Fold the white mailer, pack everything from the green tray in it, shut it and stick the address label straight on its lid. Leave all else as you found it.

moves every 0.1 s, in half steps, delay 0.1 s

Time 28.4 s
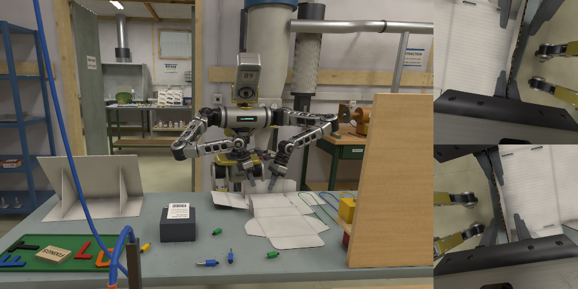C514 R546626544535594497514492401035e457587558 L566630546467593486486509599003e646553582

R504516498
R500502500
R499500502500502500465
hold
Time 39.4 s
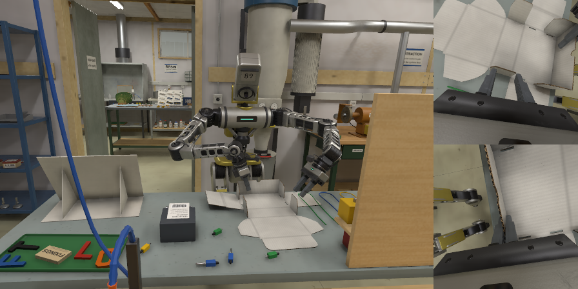C514 R541630542534594504514500401003e454588560 L587616505441580488474496597040e642560579

L498498490521450484500
L495498490521448484500e483456489
L495498490523446483500e475456484
L496498492523446483500e466456479
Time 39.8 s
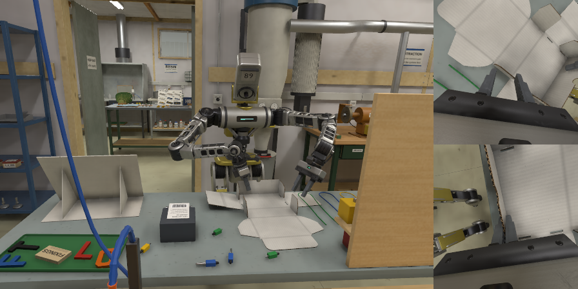C514 R541630542534594504514499401003e453587560 L586615502459589481436486575040e639550576

L498500493523446483500
R499502502503500500500 L498498493523446483500
L496498492523446483500
R500500500 L495498493523446483500
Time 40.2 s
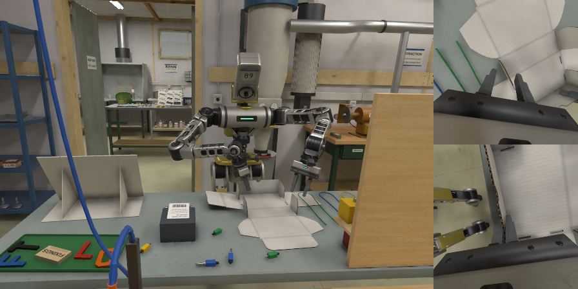C514 R541630542534594505514500401003e453587560 L586615501476596483412486546040e632544573

L495498496523446483500
L495496496523446483500e434492476
L495496496523446483500
L495496496521450484500
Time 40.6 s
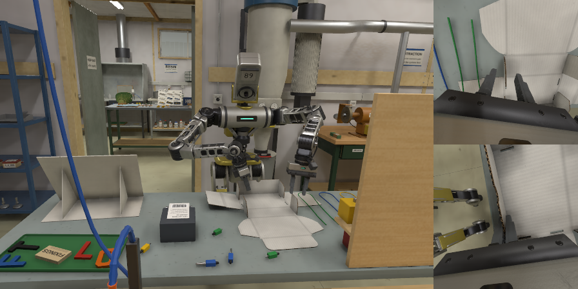C514 R541630542534594505514500401003e453587560 L585615500493600494400494506040e620541567

L497500500513468490500
hold
L500500500
hold
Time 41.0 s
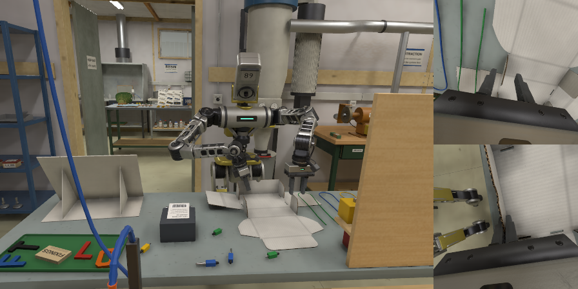C514 R541630542534594505514500401003e453587560 L585614500500600502401500486040e610543565

hold
hold
R500502500
hold
R499502502
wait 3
L503528497503500500500
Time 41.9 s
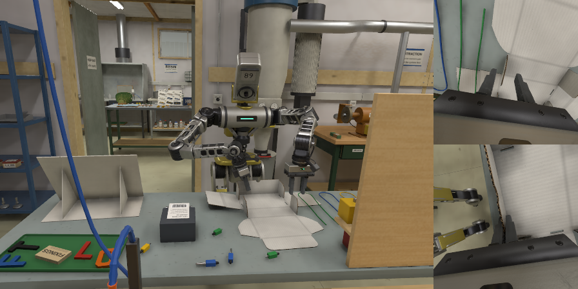C514 R540630542534594505514500401003e453587560 L584614500499600501401500486040e610543565

L502558494506500500500
L500572494508498499500
L500564494507498501500
L500540497
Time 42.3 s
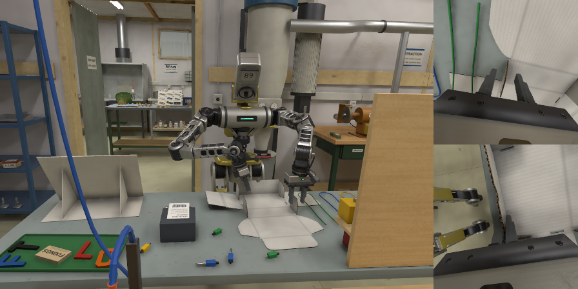C514 R540630542534594505514500401003e453587560 L585627499499600507401500485040e604555563

L501514498
hold
L500500500500500500494
hold
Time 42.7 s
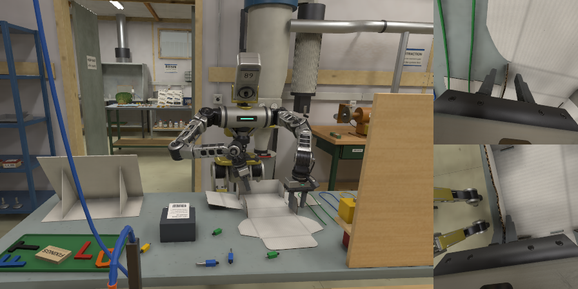C514 R540630542534594505514500401003e453587560 L585629498499600507401500485039e603557563

L500500500500500500494
hold
L500500500500500500494
L500500500
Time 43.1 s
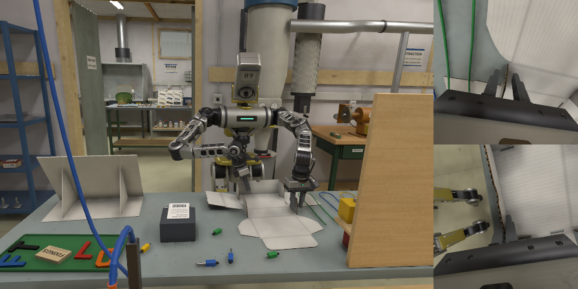C514 R540630542534594505514500401003e453587560 L585629499499600507401500485022e603557563

L500500500500500500494
hold
L500500500500500500494
hold
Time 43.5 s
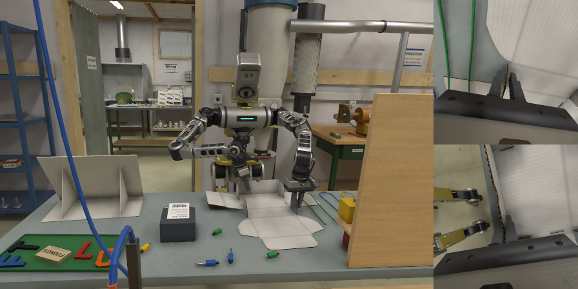C514 R540630542534594505514500401003e453587560 L585629499499600507401500485010e603557563

L500500500500500500497
hold
L501498498498500499497
L500492503490500497500
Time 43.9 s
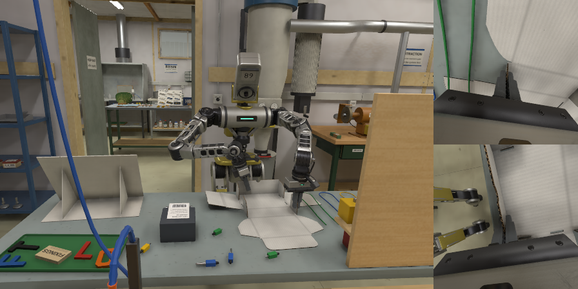C514 R540630542534594505514500401003e453587560 L585629499499600507401500485003e603557563

L501486508480500496500
L501484517476500498504
R500502500 L500482521474500496500e566450522
L496482526470502495500e561460523
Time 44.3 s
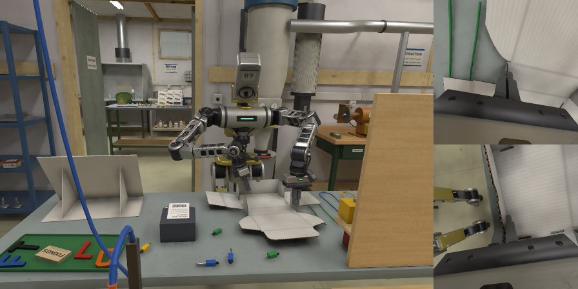C514 R540630542534594506515501401003e453587560 L585626501502599489401501485003e617545566

L494484529470502495500e553466524
L491488532471502497500e544476522
L490492533471502497500e540484521
L489496535473502498500e534492519
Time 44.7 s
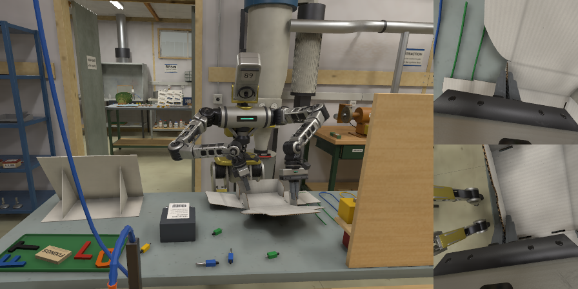C514 R540630543534594507516501401003e453587561 L585623506507594467401501484003e625540570

L487500537473504498500e535508517
L486504538473504498500e529518512
L487510537471504497500
L489514535473504495500
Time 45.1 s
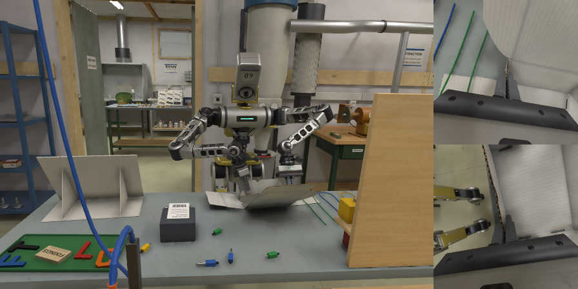C514 R540630543534594508516502401003e453587560 L584622512510581442401500484003e633541574

L489520535474504496500
L490526533474504496500
L491532529474504496500e505554497
L492534525477504496500e503562497
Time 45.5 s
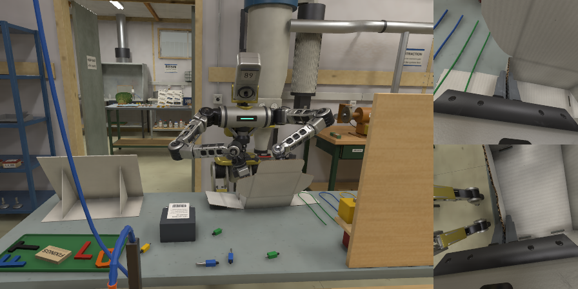C514 R540630543534594507516502401003e453587561 L582623518512565425401500484003e635548574

L494532519486502498500e500550497
L497528510494502498500e500536500
L497526503496502499500e502532501
L500522500496502499500e503528503
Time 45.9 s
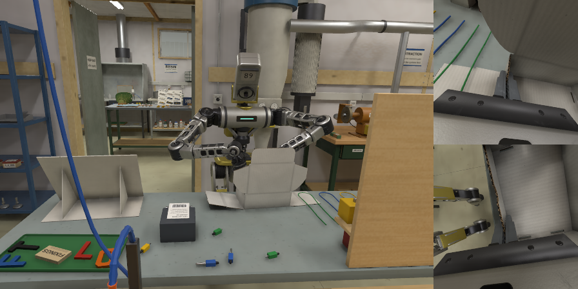C514 R540630543534594506515501401003e453588560 L582625521513556418401500485003e635555574

hold
hold
hold
R503502497497502500527
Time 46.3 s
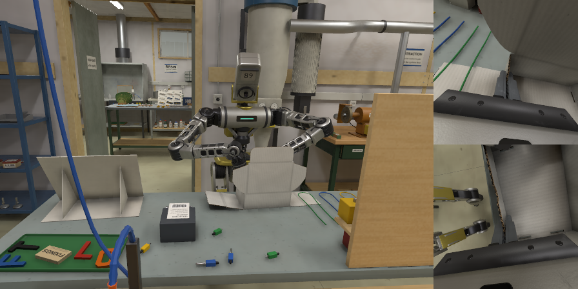C514 R540630543534594506515501401003e453588560 L581626521512554417401499485003e635557574

hold
hold
R501500498
R497484497500500500515
